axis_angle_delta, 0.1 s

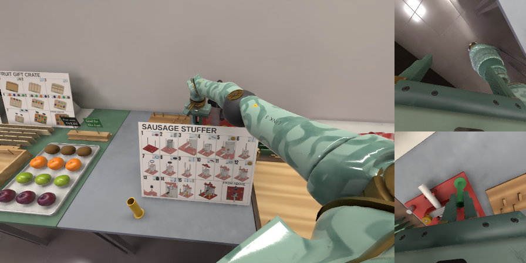R 624 -333 110, 0 0 -100, 74 67 0, 14. L 301 443 342, 1 0 -100, 0 -100 0, 110. Base. Camera 116 -41 626, 63 -36 -69, -49 -87 0

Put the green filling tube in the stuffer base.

right position: -0.1 0.1 -0.5; rotation: -0.03 0.99 -0.11 0.2; gripper: 0.0
base: 0.0 0.0 0.0
